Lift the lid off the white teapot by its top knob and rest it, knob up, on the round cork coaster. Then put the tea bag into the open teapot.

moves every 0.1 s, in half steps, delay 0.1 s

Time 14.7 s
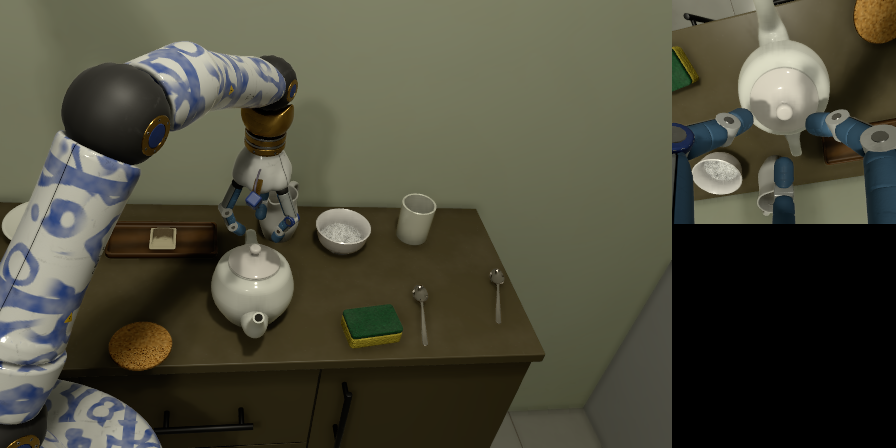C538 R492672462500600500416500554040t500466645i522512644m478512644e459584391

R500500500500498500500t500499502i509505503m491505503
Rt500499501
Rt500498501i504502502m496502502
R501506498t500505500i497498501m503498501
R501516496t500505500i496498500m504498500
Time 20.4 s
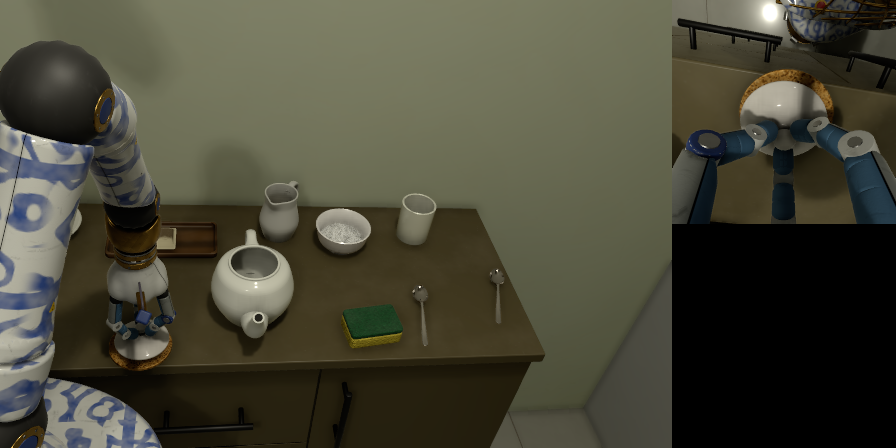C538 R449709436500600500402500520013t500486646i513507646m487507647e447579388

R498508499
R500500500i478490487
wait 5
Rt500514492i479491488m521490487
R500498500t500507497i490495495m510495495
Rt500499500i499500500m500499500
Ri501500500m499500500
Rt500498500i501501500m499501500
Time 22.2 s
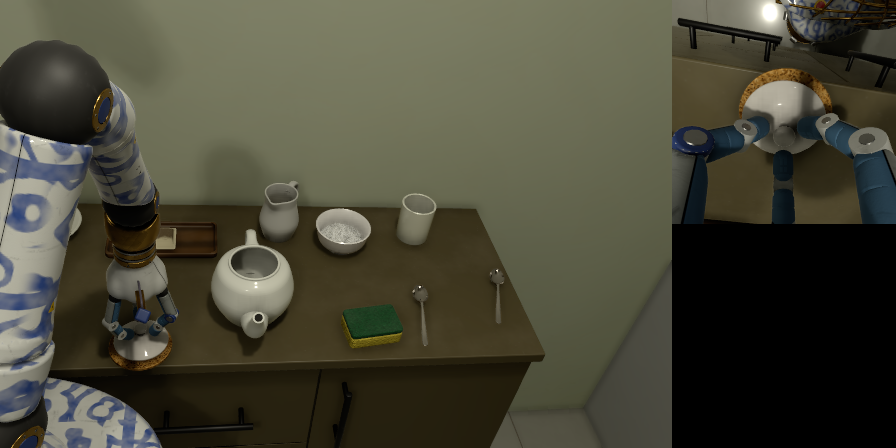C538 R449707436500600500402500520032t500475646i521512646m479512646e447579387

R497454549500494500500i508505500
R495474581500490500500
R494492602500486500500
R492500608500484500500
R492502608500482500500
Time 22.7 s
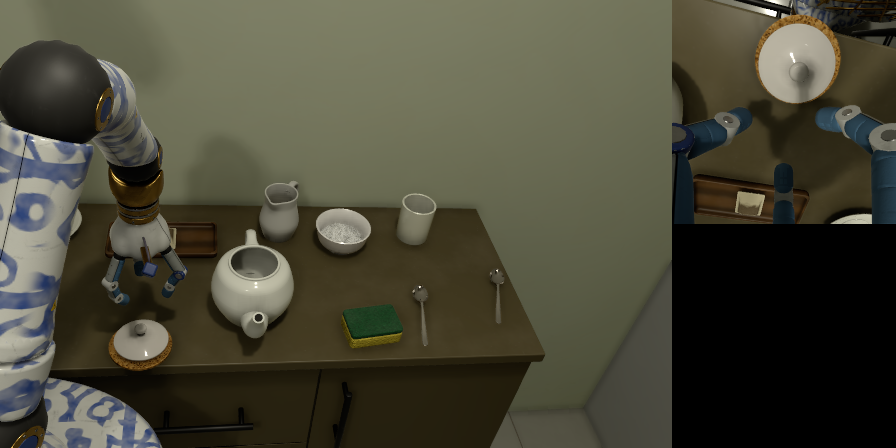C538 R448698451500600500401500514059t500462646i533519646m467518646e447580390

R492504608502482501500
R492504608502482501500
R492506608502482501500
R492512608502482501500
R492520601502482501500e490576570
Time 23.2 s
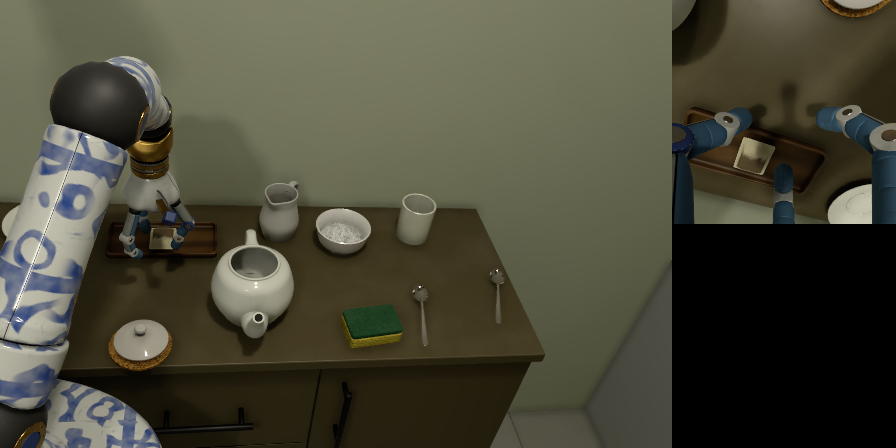C538 R446699479500600499400500498060t500462646i533519646m467519646e451595409

R494538585502486499500
R496552563502488499500
R499552535
R498542514
R499522504
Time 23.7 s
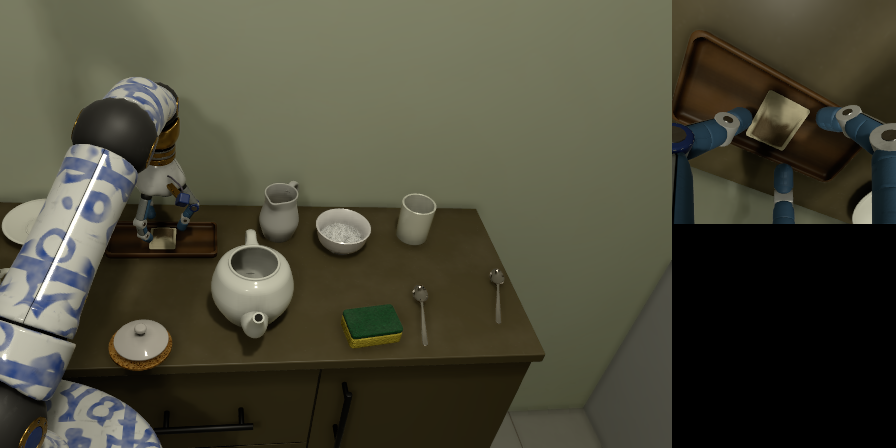C538 R445709498500600499401500486060t500462646i533519646m467519646e449614424

R500508500502500501500
hold
hold
hold
hold
hold
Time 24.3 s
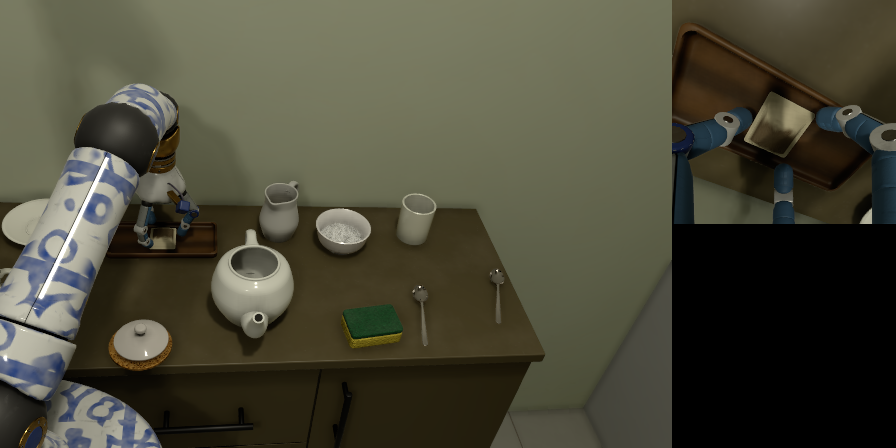C538 R445712499500600500401500486060t500462646i533519646m467519646e449615425

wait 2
R499510502500498500500t500504500i496498500m504498500
R499520504
R499524502500498500500t500504500i496498500
R500518500t500504500i496498500m504498500
R500512500t500504500i496498500m504498500
R500506500t500504500i496498500
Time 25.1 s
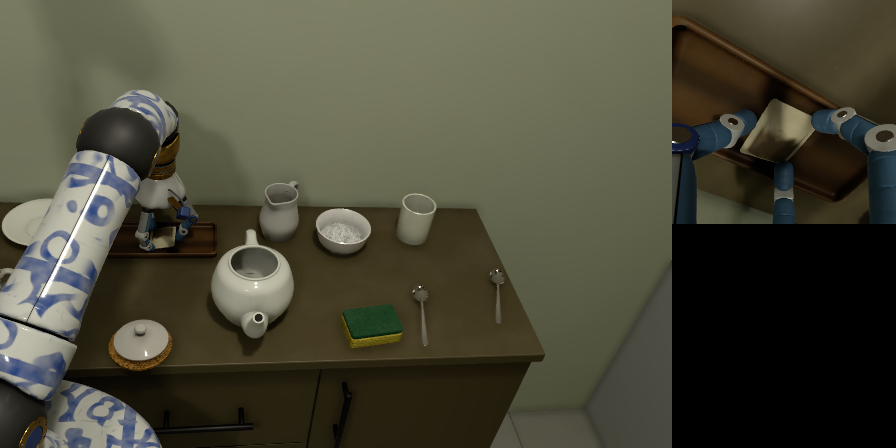C538 R445716499500600500401500485051t500467646i529517646m471517646e449617426

Rt500504500i496498500m504498500
Rt500504500i496498500
Rt500504500i496498500m504498500
Rt500504500i496497500
Rt500504500m504498500
Rt500505500i496497500m504498500
Rt500505500i496497500m504498500
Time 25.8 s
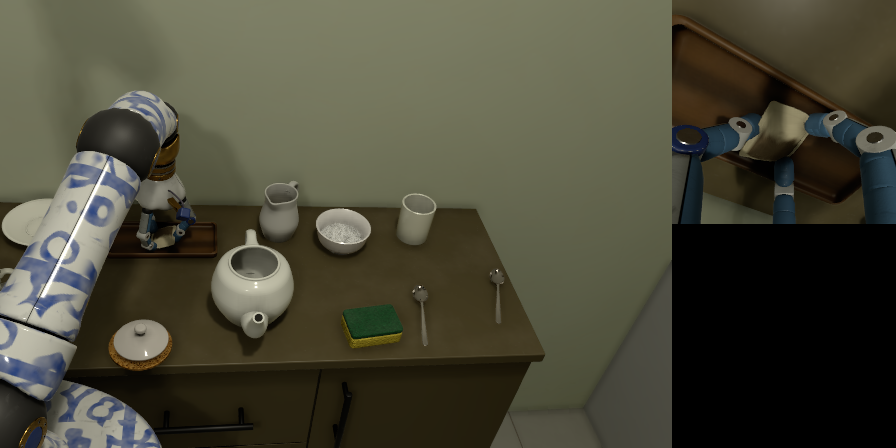C538 R445716499500600500401500485039t500473647i523514647m475515646e449618426

Rt500505500i496497500m504497500
Rt500505500i495497500m504497500
Rt500505500i495497500m505497500
Rt500506500i495497500m505497500
Rt500506500i494497500m505497500
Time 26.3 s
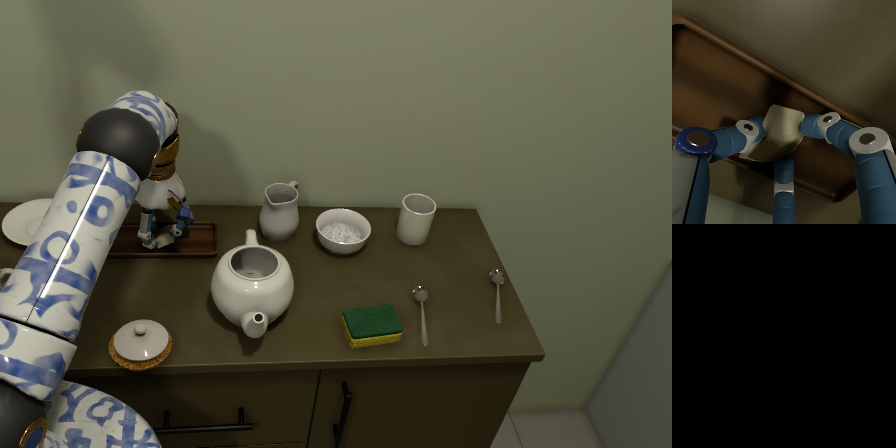C538 R444716499500600500401500485030t500479647i520511647m478513647e449617426

Rt500506500m506497500
Rt500506499i494497499
Rt500506499i494497499m506497499
Rt500505499i494497499m506497499
Rt500504500i495497499
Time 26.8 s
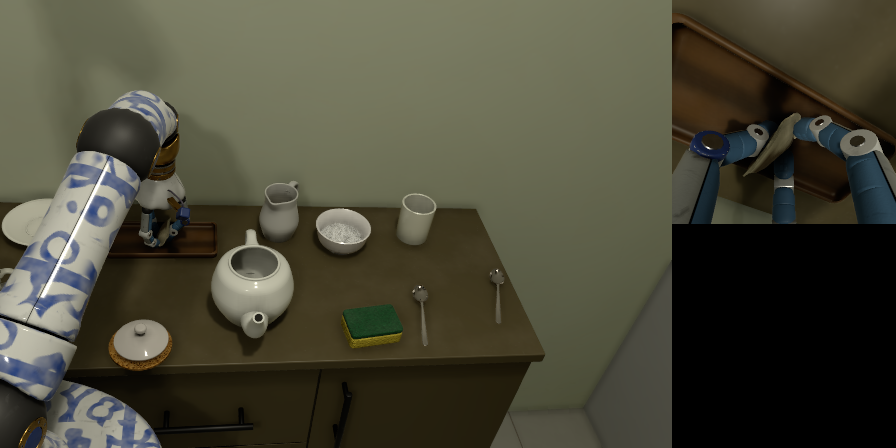C538 R444716499500600500401500485017t500488646i515508647m482510647e449617426

Rt500504500i495497499m505497499
Rt500504500i495497499m505497499
Rt500505500i495497500m505497500
Rt500506500i494497500m506497500
R500504500t500506499i498499499m506497499
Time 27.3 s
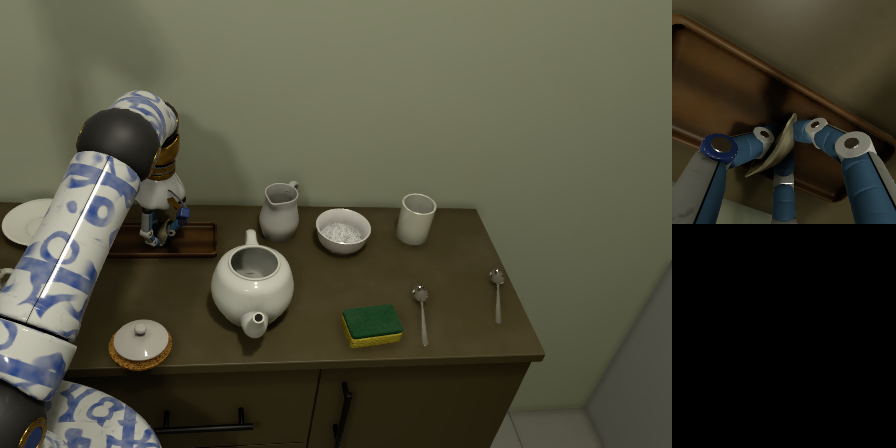C538 R444716499500600500401500485010t500491647i512507648m485508647e449617426

R500498500t500501498m508496498
R501484498t500503498i496498498m505497498
R503460497t500510495i486492493m512493493
R508438494t500516492i479488488m519489488
R513416491t500520489i475485483m523486484
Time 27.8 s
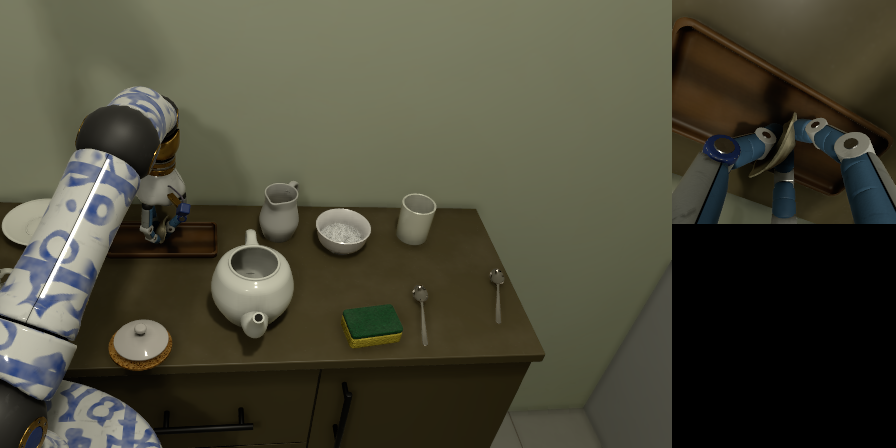C538 R445712499500600500401500485007t500493647i512507648m487507648e449615425

R517402484
R524396479t500517490m522487485
R529398475i478484484
R543410464
R558424451
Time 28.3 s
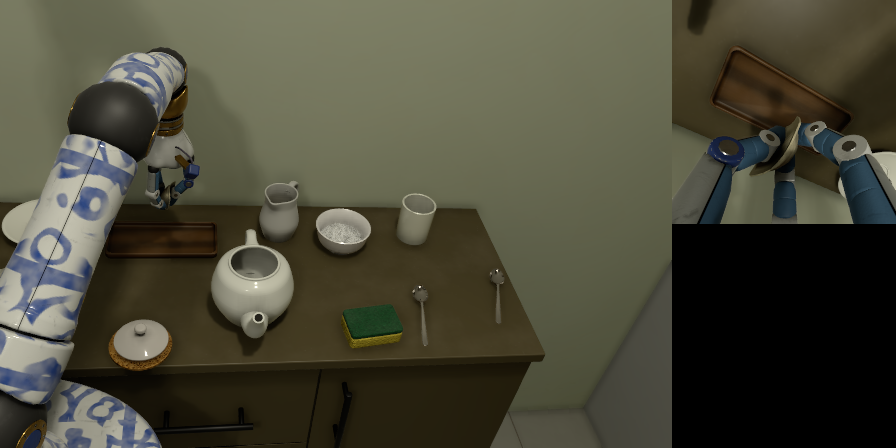C538 R450687495500600500401500485004t500496646i509508648m489508647e451602416

R573446443
R579464436
R583482431
R585492429
R584498431
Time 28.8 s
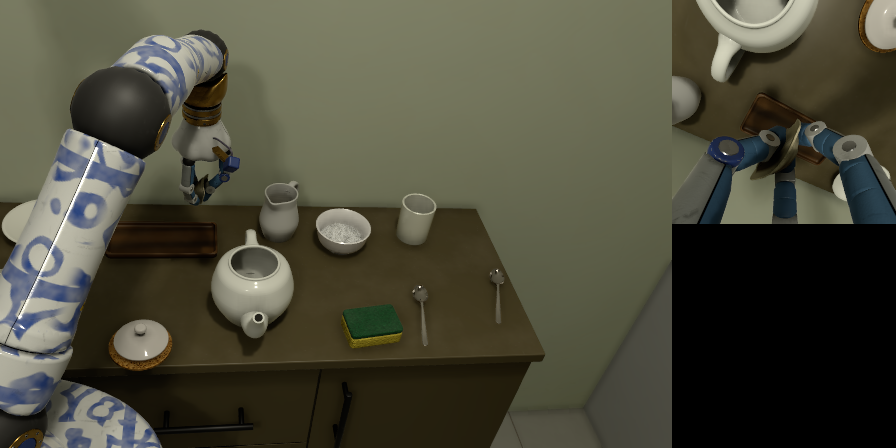C538 R468674480500600500401500485004t500496646i509508648m489508647e458590401

R584502431
R579510436
R566518447
R542526466
R521528483
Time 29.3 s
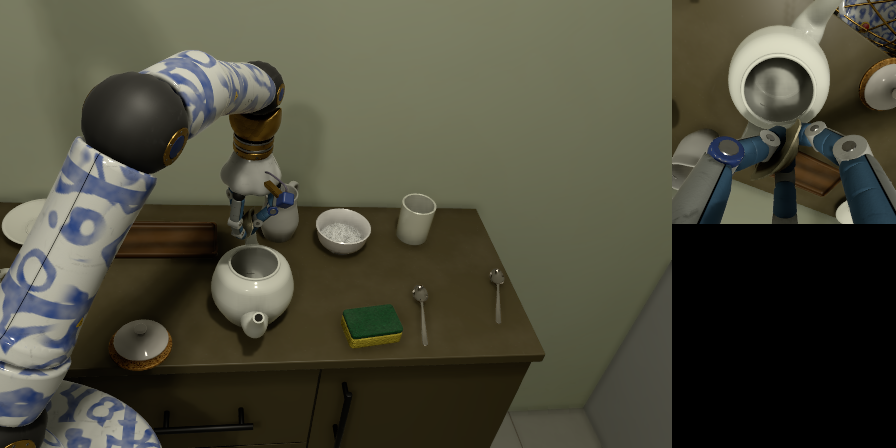C538 R489676463500600500401500485004t500496646i509508648m489508647e464586390

R505518495
R501506498
R500500500
hold
R500504500
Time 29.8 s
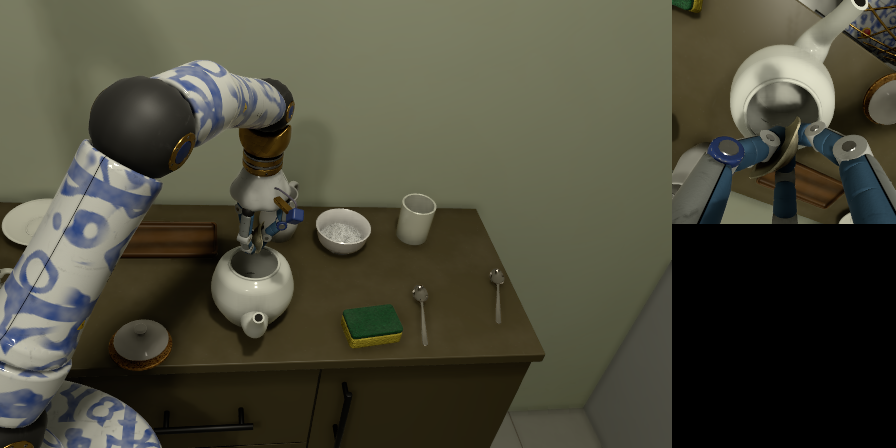C538 R492680461500600500401500485004t500496646i509508648m489508647e465586390

R500516500
R500530500
R500538500e501508513
R500538500
R500532500
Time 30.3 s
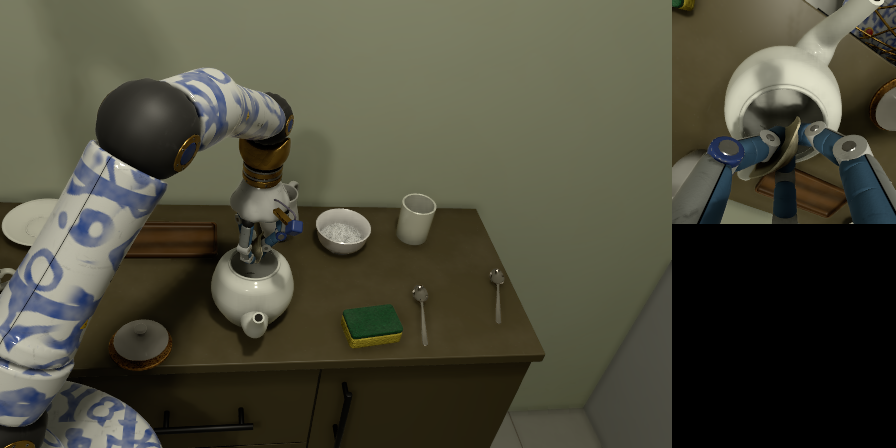C538 R492686461500600500401500485004t500496646i509508648m489508647e466588392

R501524498
R501512498
hold
hold
hold
R500496500t500511493i482487487m518489488
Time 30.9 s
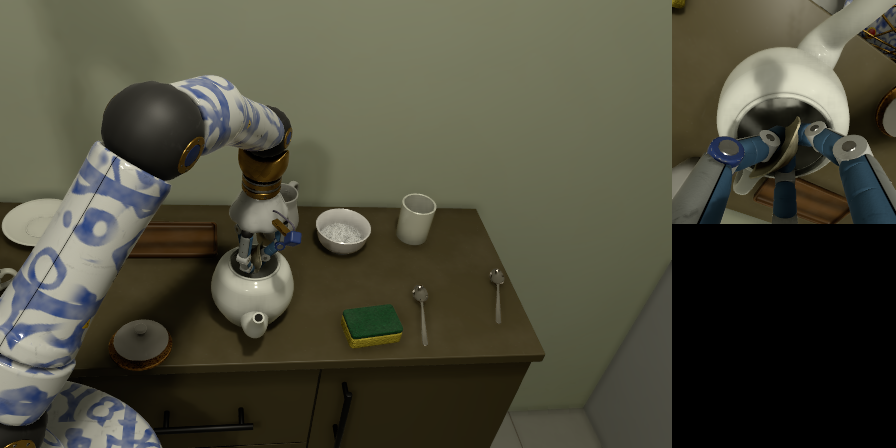C538 R492691461500600500401500485004t500496646i509508648m489508647e467589393

R500490500t500494498i497495495m503497495
R500486500t500482500i513505499m488505499
R500486500t500479500i518508499m484509499
R500490500t500474501i519511500m483511501
R501492498t500485501i511506501m490506501
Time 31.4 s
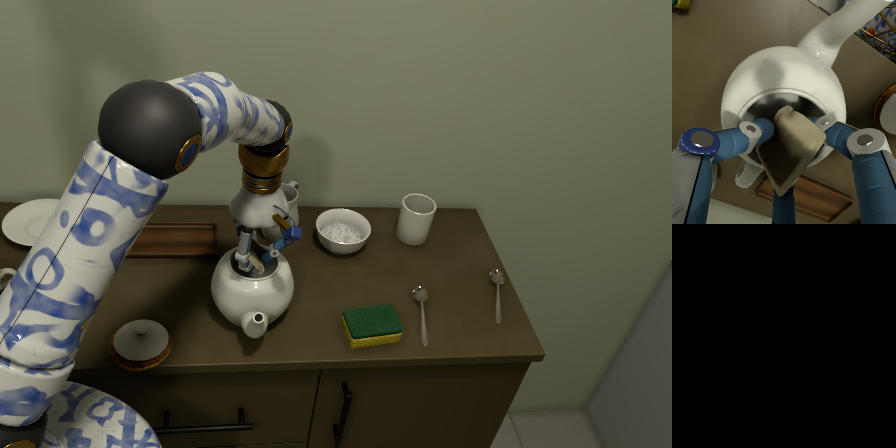C538 R492688461500600500401500485031t500478646i521512646m478512646e467588393

R501492498t500493500m496502500
R500490500
R500480500t500501500i499499500
R500468500
R498450499
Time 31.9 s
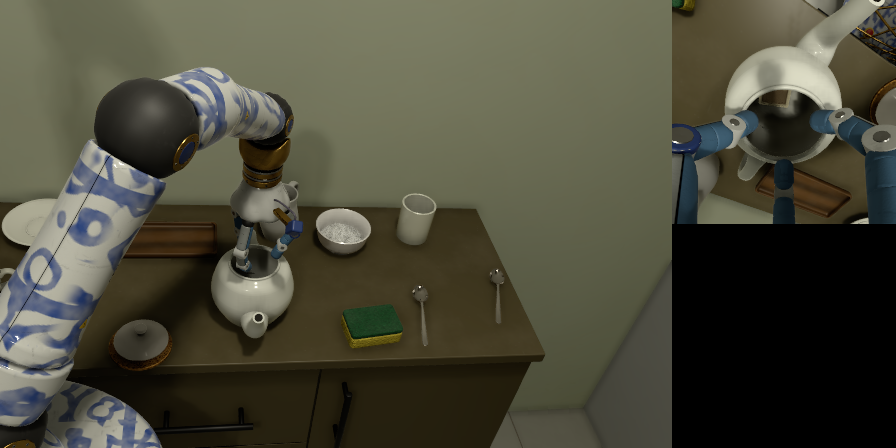C538 R492685461500600500401500485049t500468646i528516647m472516646e466588392

R498436499
R498428499
R500428500
R500442500500498500500
R500458500
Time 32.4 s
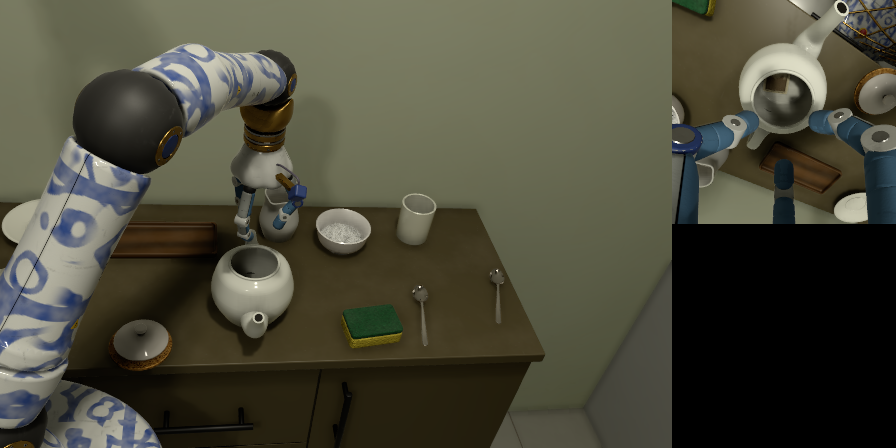C538 R492668461500600500401500485048t500468647i528516647m472516646e463584388

R500478500
hold
hold
hold
hold
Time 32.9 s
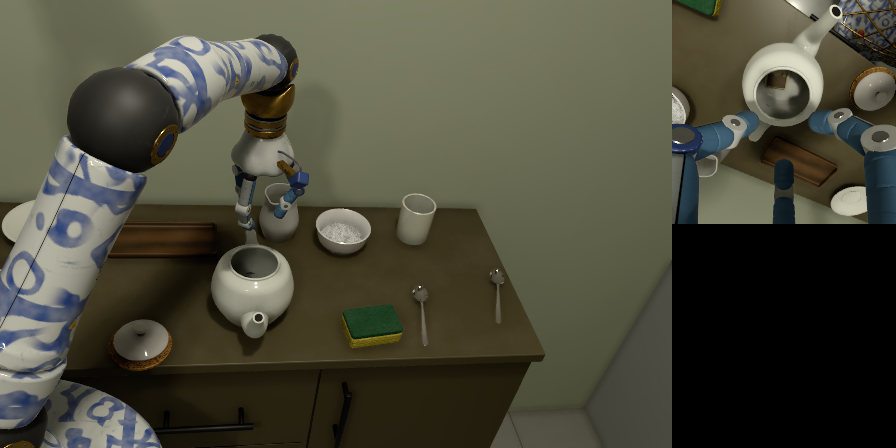C538 R492664461500600500401500484048t500468647i528516647m472516646e462583387

hold
hold
hold
hold
hold
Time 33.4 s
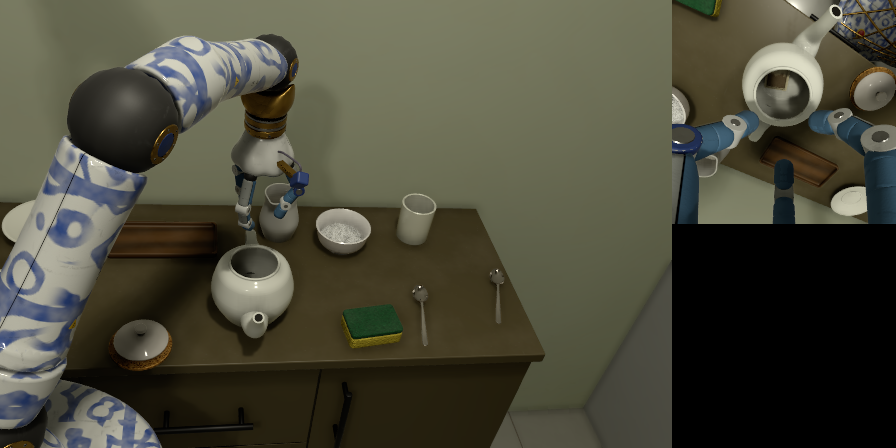C538 R492664461500600500401500484048t500468647i528516647m472516646e462583387

hold
hold
hold
hold
hold
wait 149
done
